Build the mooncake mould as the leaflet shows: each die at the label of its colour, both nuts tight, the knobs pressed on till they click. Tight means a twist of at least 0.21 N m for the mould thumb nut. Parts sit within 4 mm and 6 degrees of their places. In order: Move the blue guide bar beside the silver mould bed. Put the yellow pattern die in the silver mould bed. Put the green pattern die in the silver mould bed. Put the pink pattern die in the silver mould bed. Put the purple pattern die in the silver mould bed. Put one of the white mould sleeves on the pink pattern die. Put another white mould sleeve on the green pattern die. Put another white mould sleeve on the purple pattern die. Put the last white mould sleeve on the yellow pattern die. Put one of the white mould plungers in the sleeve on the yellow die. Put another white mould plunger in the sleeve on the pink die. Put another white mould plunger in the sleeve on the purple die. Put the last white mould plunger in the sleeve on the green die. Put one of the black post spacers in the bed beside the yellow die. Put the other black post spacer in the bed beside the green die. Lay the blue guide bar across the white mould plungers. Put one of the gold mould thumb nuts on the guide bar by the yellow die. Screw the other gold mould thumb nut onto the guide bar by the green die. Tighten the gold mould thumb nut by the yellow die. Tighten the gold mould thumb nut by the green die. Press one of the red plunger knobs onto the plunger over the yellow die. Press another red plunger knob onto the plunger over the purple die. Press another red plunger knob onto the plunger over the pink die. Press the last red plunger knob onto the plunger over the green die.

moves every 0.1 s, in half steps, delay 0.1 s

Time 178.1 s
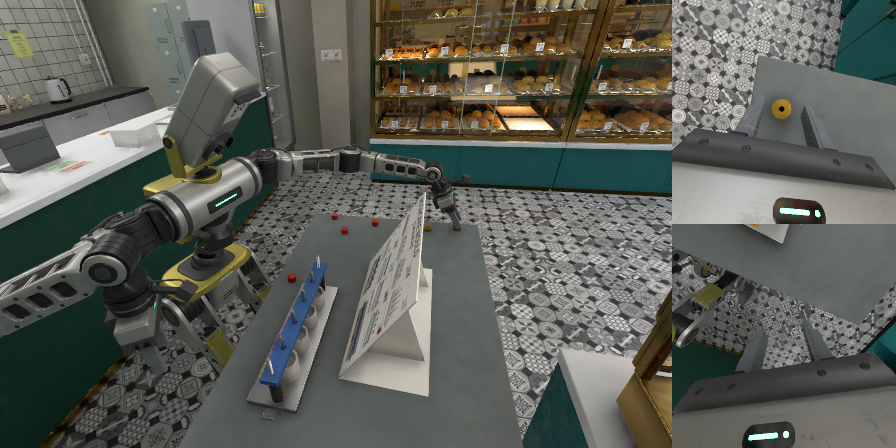C532 R417626347500600500537500407049e350597340 L600665510547588487475500403051e505609533

L501526502
L499514503
L500506500
hold
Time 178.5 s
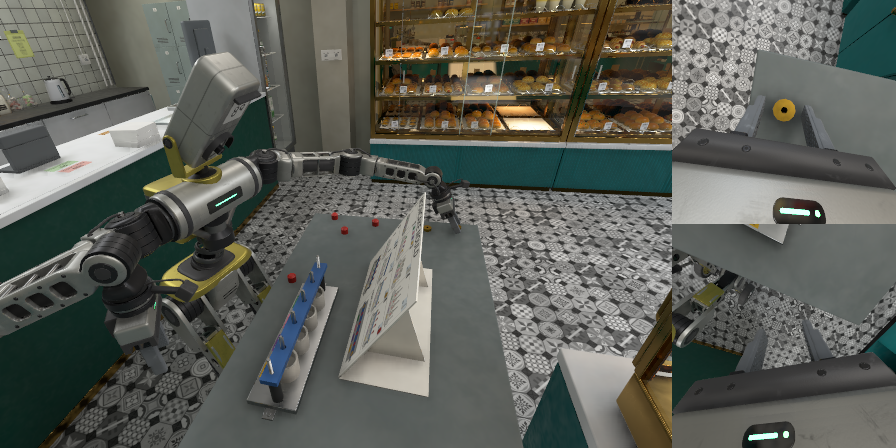C532 R417626347500600500537500407049e350597340 L600670510547588487475500403051e505611531

hold
L500500500500500500463
hold
hold
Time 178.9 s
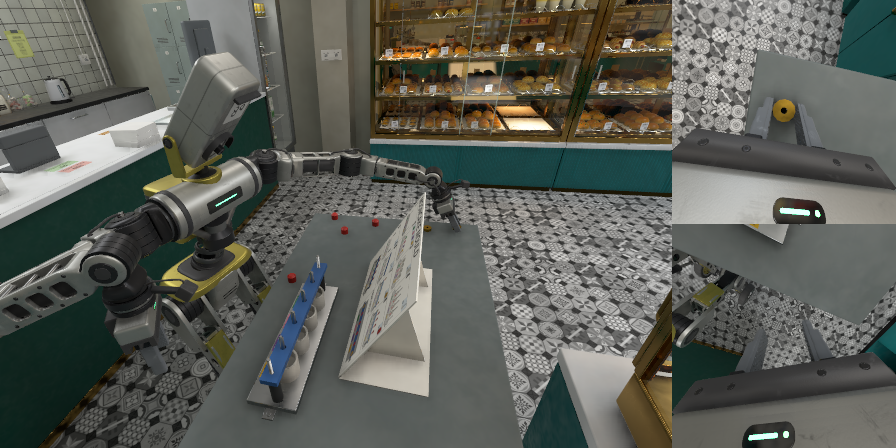C532 R417626347500600500537500407049e350597340 L600670510547588487475500403029e505611531

hold
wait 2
L497490499
L494478496502502499500
L482464489500506500500
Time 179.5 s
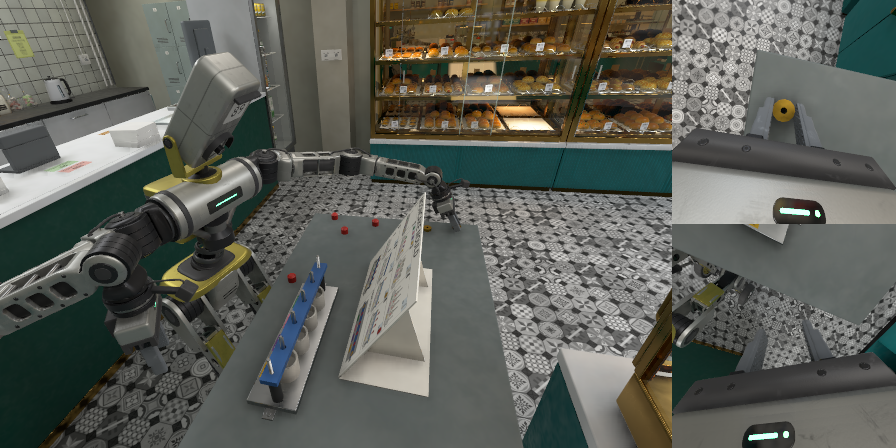C532 R417626347500600500537500407049e350597340 L600668510547588488474500403029e504610532

L468454479500508500500
L453444467500512500500
L438442457501516502500
L430444451499518503500
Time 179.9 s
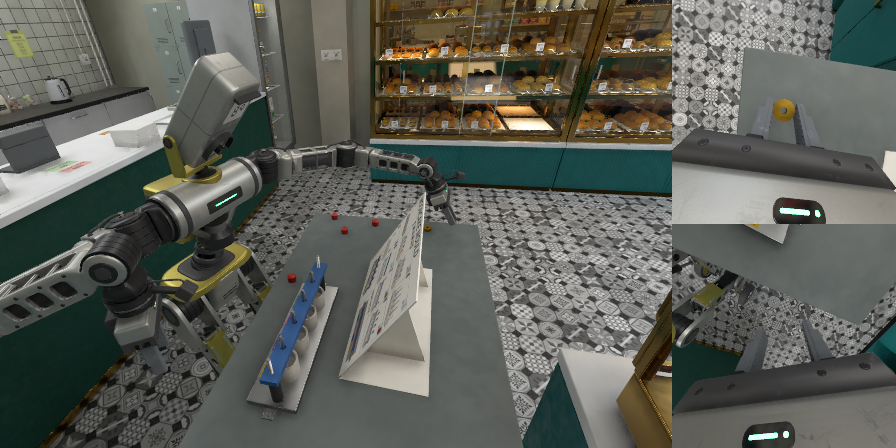C532 R417626347500600500537500407049e350597340 L592658504546587485467501406029e501606540

L426446448498518501500
L424446447500518500500
L424446447500520500500
L424446447499520503500
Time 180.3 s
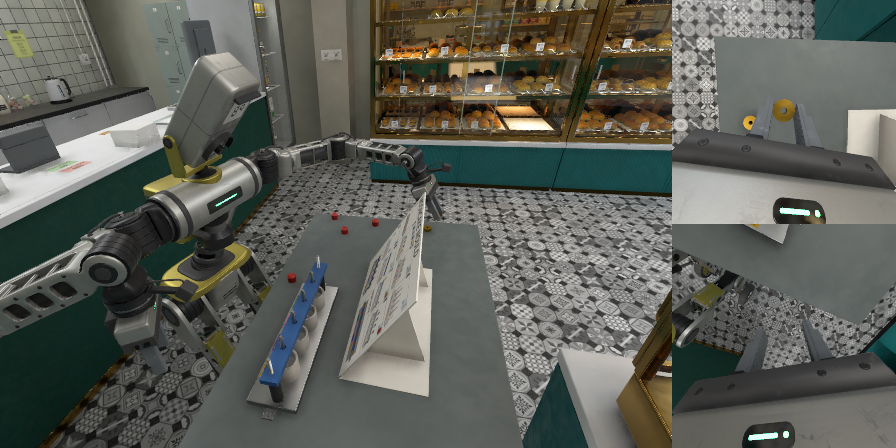C532 R417626347500600500537500407049e350597340 L573644492543587478453501412029e494602551

L426444446499520503500
L424446447501520502500
L424446447500518500500
L423448445498518501500
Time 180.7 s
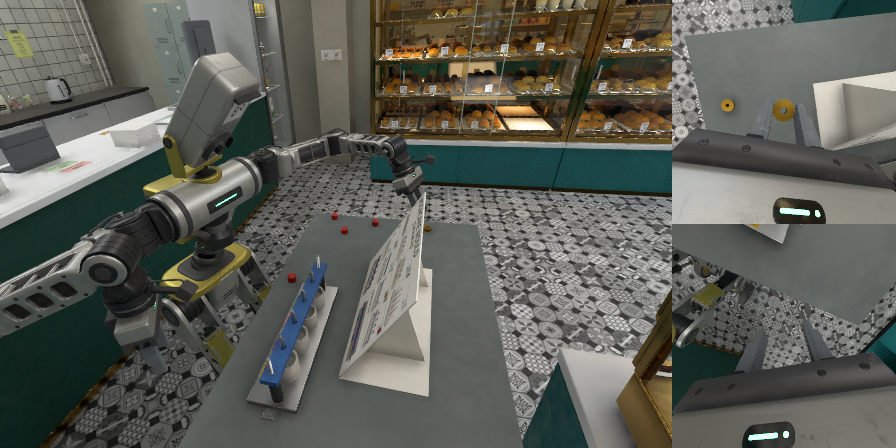C532 R417626347500600500537500407049e350597340 L558634482540588472442501419029e493600553

L423450445499520503500e504482492
L421460444501522502500
L418470442501522502500
L416484441501520502500
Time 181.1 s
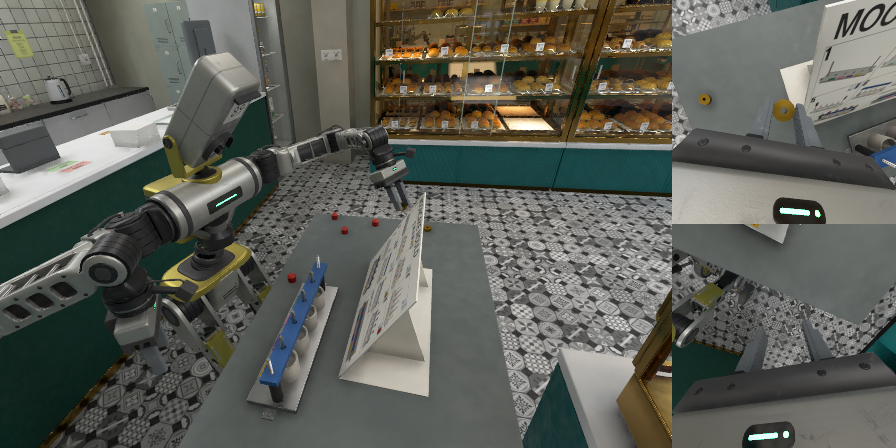C532 R417626347500600500537500407049e350597340 L541624470535588467430501428029e493597552

L415494439498522501500
L418502434498522501500
L422506429500522500500
L430506422500522500500e533490447
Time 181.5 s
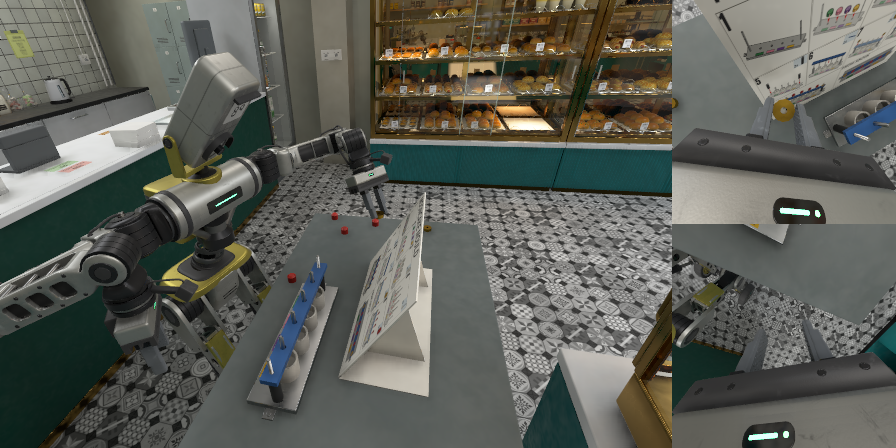C532 R417626347500600500537500407049e350597340 L520623454528588461418501442029e499596544

L439506415501522502500e537486433
L446506410501522502500
L449506407498522501500
L449506407498522501500
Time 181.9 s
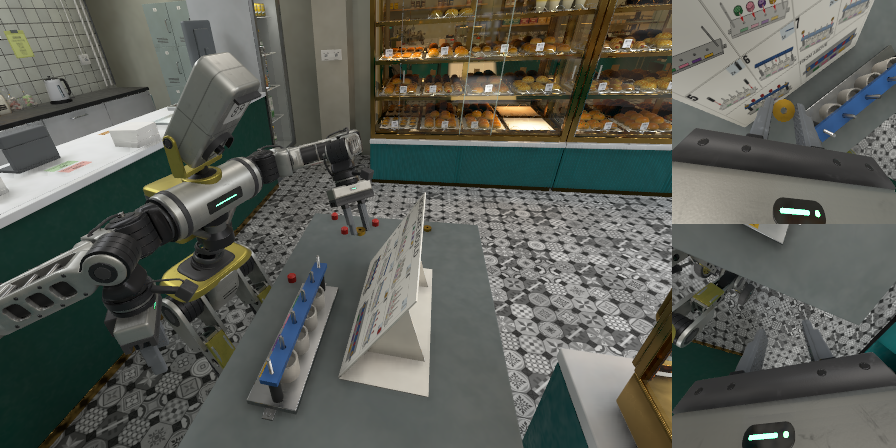C532 R417626347500600500537500407049e350597340 L507625434521588457410500457029e507594527

L449506407500522500500
L449506407500522500500
L449506407497522499500e508492409
L449506407497522499500
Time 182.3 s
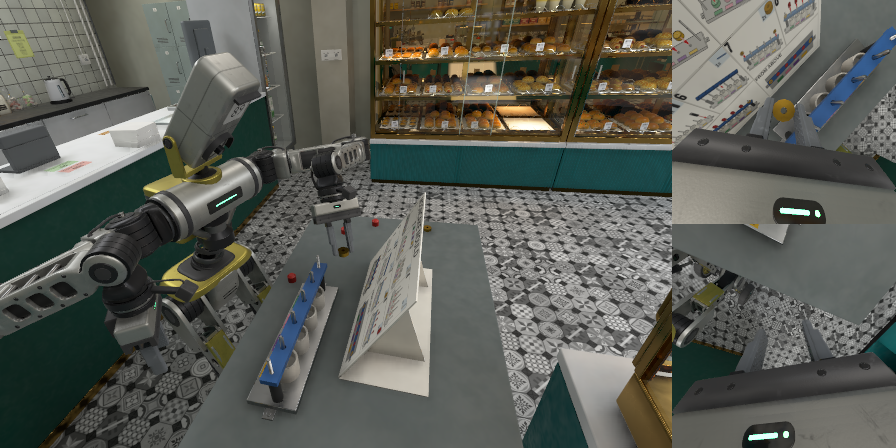C532 R417626347500600500537500407049e350597340 L496626414513588454404500473029e510592506

L449504407498522501500
L449506407500522500500
L449506409500522500500
L449506409498522501500
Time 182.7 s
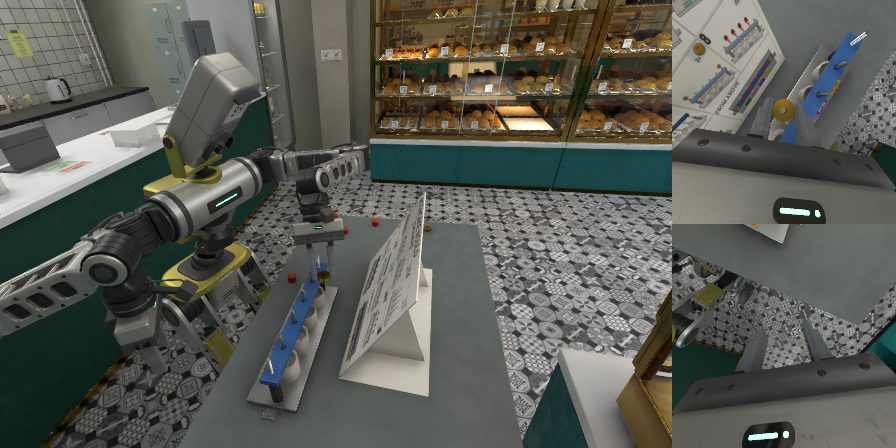C532 R417626347500600500537500407049e350597340 L484628393505588453401500490029e508592485

L449506407498522501500
L449504407497522499500
L449504409497522499500
L452506410498522501500
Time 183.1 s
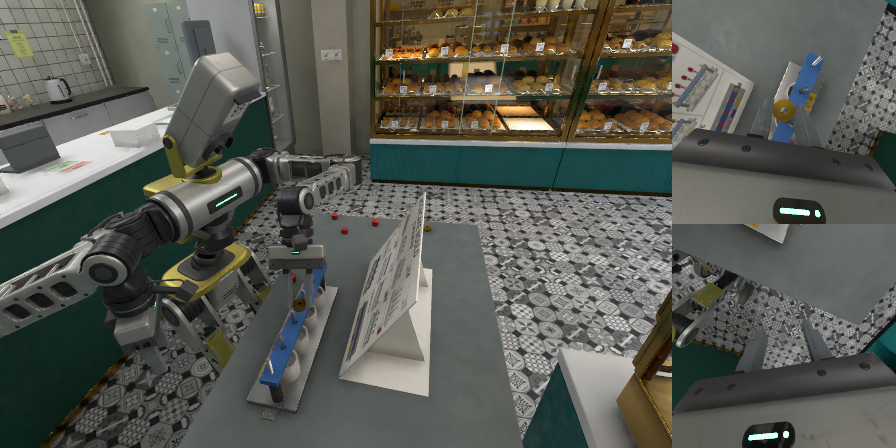C532 R417626347500600500537500407049e350597340 L474629375498588452400500505029e502593470

L453506412498520501500
L458508423499518498500
L467510437499514498500
L480510458498508501500
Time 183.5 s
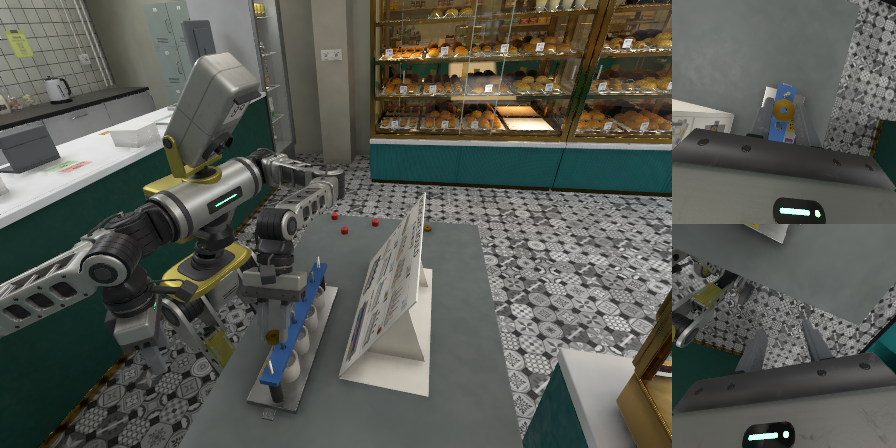C532 R417626347500600500537500407049e350597340 L462631356491588454402500521029e487594450

L491508478498504501500
L497504490
L499500498500502500500
hold
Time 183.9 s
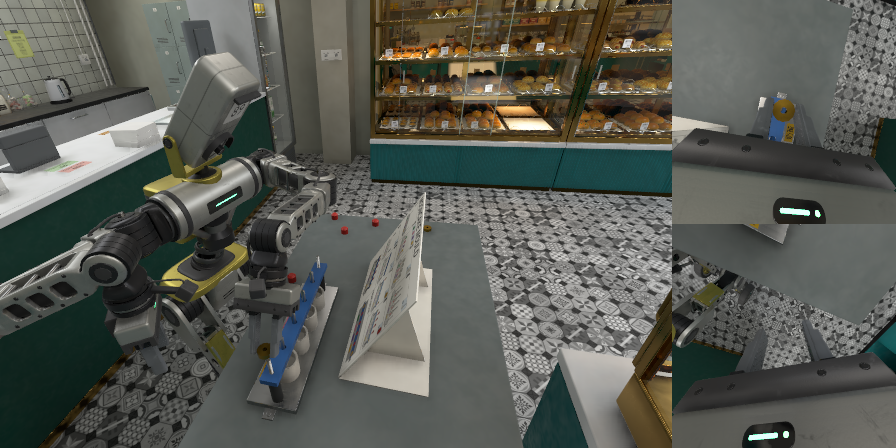C532 R417626347500600500537500407049e350597340 L461633353489588453403500523029e484595447

hold
hold
L502504499
L502508499
L502512499
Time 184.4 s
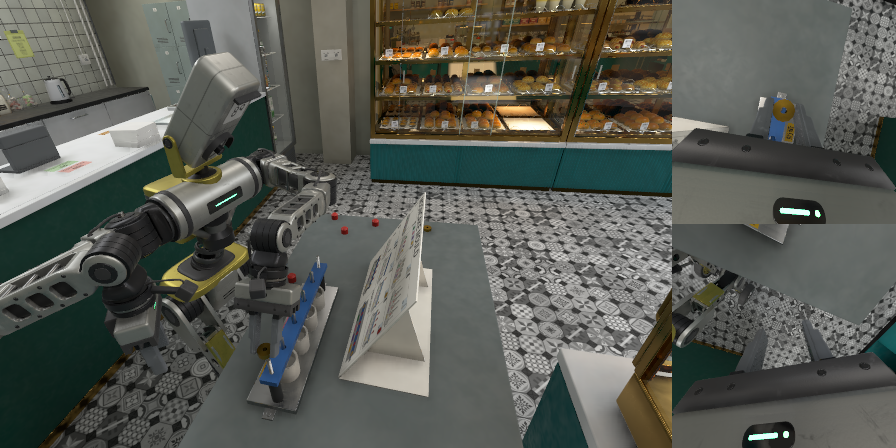C532 R417626347500600500537500407049e350597340 L461633353489588453403500523029e484596447

L504514499
L502514499
L502514499
L500512500
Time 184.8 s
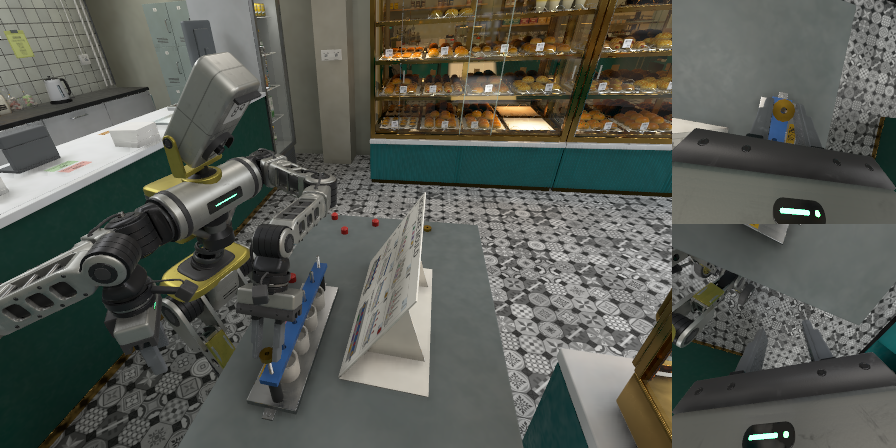C532 R417626347500600500537500407049e350597340 L461636352489588453403500523029e485597448

L500508500
L501504502
L501504502
L500502500
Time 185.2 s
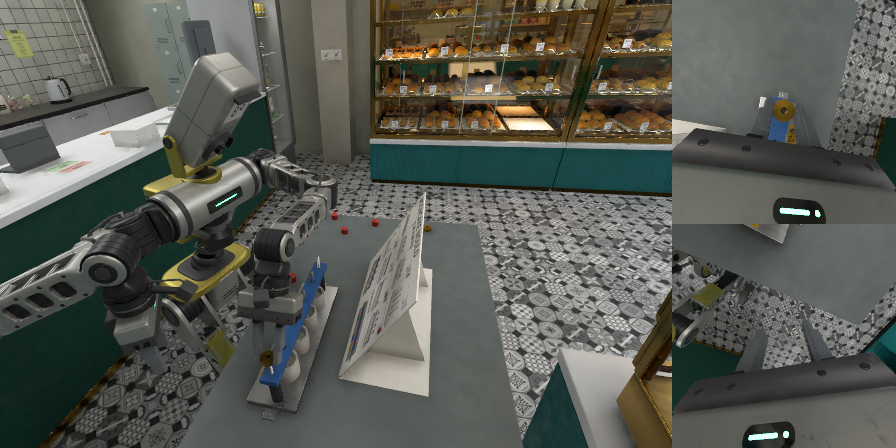C532 R417626347500600500537500407049e350597340 L462638353489588453403500523029e485598448

hold
hold
L500506500
L500512500
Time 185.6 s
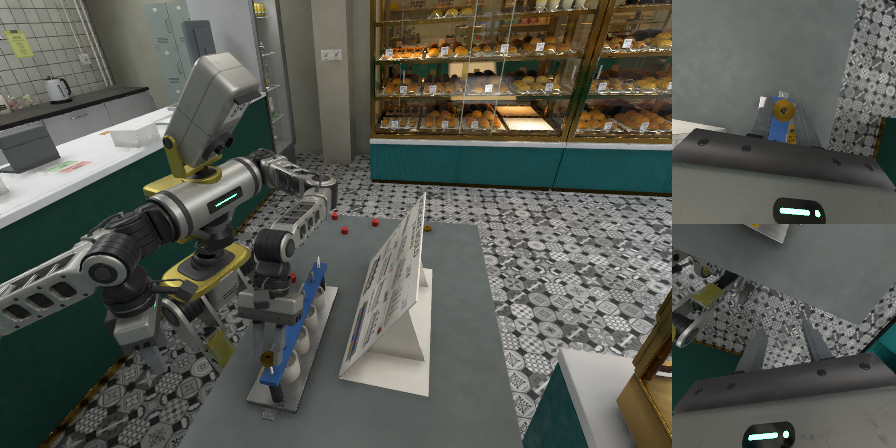C532 R417626347500600500537500407049e350597340 L462639353489588453403500523029e485599448

L500522500
L500526500
L500522500
L500516500
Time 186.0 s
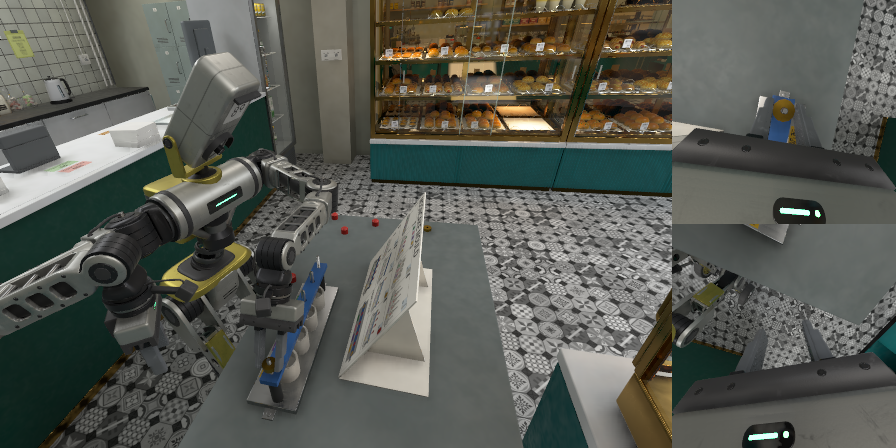C532 R417626347500600500537500407049e350597340 L462643352489588453403500523029e485601448

L500510500
L500506500
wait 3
L500500500
hold
hold
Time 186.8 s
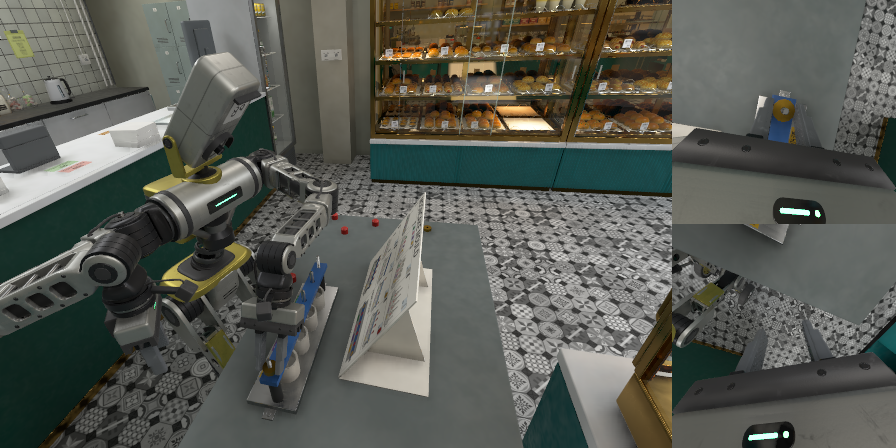C532 R417626347500600500537500407049e350597340 L461645352489588453403500523029e485602448

hold
L500500500500500500514
hold
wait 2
L500496500
